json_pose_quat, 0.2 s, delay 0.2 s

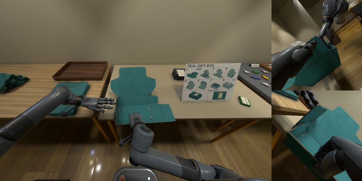R 383 12 835, 18 0 -98, 96 23 18, 0, tips 16 41 123, 24 55 125, 6 53 123, -13 49 120. L 458 218 862, 1 -47 -88, -2 88 -47, 27, tips 58 -103 74, 33 -140 100, 6 -154 100, -22 -144 97. Base. Head 0 45. Camera 132 -1 1380, 71 0 -71, 0 -100 0
{"right": {"position": [0.383, 0.012, 0.835], "rotation": [0.073, 0.619, 0.780, 0.057], "gripper": 0.000, "thumb": [0.016, 0.041, 0.123], "index": [0.024, 0.055, 0.125], "middle": [0.006, 0.053, 0.123], "ring": [-0.013, 0.049, 0.120]}, "left": {"position": [0.458, 0.218, 0.862], "rotation": [0.004, -0.010, 0.971, -0.240], "gripper": 0.027, "thumb": [0.058, -0.103, 0.074], "index": [0.033, -0.140, 0.100], "middle": [0.006, -0.154, 0.100], "ring": [-0.022, -0.144, 0.097]}, "base": [0.000, 0.000, 0.000], "head": [-0.001, 0.786]}

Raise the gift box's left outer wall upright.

{"right": {"position": [0.395, 0.013, 0.839], "rotation": [-0.001, 0.621, 0.783, -0.017], "thumb": [0.022, 0.077, 0.102], "index": [0.022, 0.032, 0.113], "middle": [0.006, 0.043, 0.118], "ring": [-0.013, 0.045, 0.118]}, "left": {"position": [0.458, 0.217, 0.862], "rotation": [0.006, -0.013, 0.970, -0.242], "thumb": [0.058, -0.104, 0.073], "index": [0.033, -0.142, 0.097]}, "base": [0.000, 0.000, 0.001]}
